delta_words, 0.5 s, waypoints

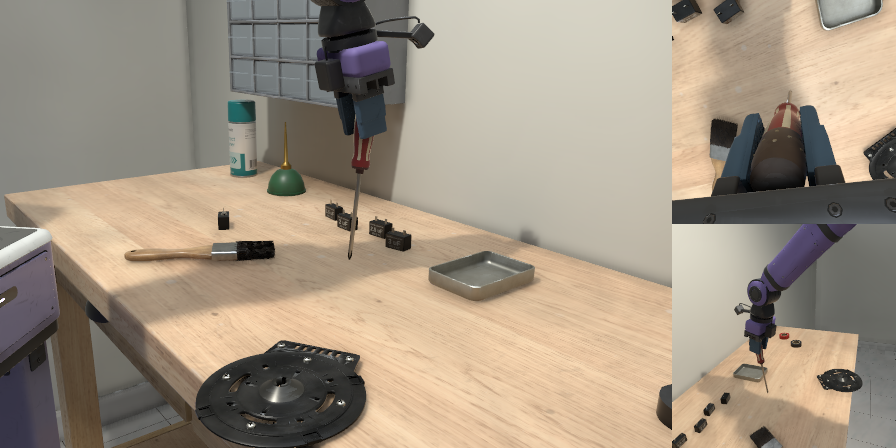R 38 117 836, 19 98 11, 51 -1 -86, 27. Camera 331, 0 29 96, 100 -1 0

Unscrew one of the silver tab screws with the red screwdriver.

R left 37 down 15 near 22 tipaway 11 tipright 19 close 10
